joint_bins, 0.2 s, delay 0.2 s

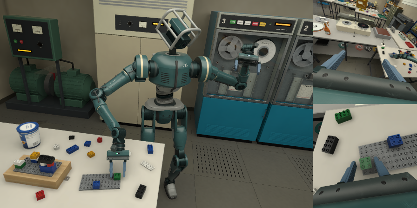R joints 35 57 -58 89 -145 44 47, 552 -376 27, 61 -5 -79, -7 -100 1, 52. L joints 3 69 63 129 -74 90 10, 330 356 513, 80 -42 -43, -45 -89 3, 110. Torso joints 452. Base. Camera 1333 -388 818, -87 20 -44, 19 98 7

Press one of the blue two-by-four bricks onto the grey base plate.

128 141 125 145 145 119 104 121 128 128 128 128 128 128 128 255 128 128 128 128
